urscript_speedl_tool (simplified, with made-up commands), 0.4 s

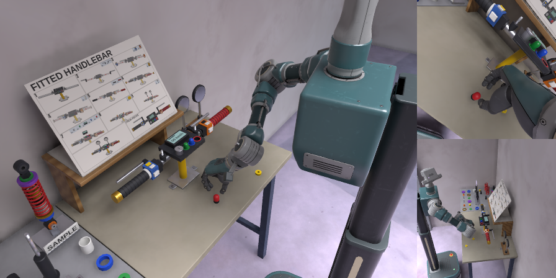R -4 858 810, 0 100 0, -89 0 46, 30, tips 15 24 125, 24 70 125, 7 70 125, -10 40 66, -21 39 60. Base. Camera 924, -2 62 78, 100 3 0

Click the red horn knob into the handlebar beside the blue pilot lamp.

speedl(in_tool([0.001, 0.000, 0.044, 0.00, 0.00, 0.00]), a=5)
rq_move(173)
set_thumb([0.000, 0.000, 0.000])
set_index([0.000, 0.000, 0.000])
set_middle([0.000, 0.000, 0.000])
set_ring([0.000, 0.000, 0.000])
set_little([0.000, 0.000, 0.000])
set_base([0.000, 0.000, 0.000])
